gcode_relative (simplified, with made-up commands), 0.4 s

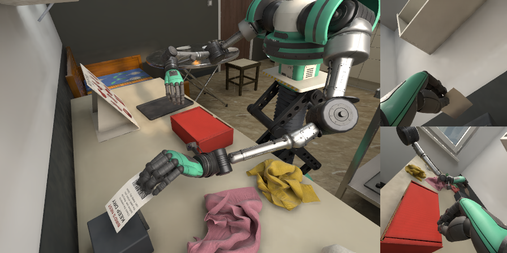R 521 -7 941, 2 25 -97, 5 97 25, 0, tips 15 41 124, 21 51 126, 4 50 125, -12 51 122, -27 53 109. L 687 424 958, 90 34 -26, -24 -9 -97, 0, tips 15 -42 124, 21 -54 125, 3 -52 125, -12 -50 121, -27 -51 110. Base. Camera 629 749 1298, -15 -83 -54, -97 23 -8

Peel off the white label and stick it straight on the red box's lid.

T2 G91 G1 X-3.6 Y-1.4 Z0.9
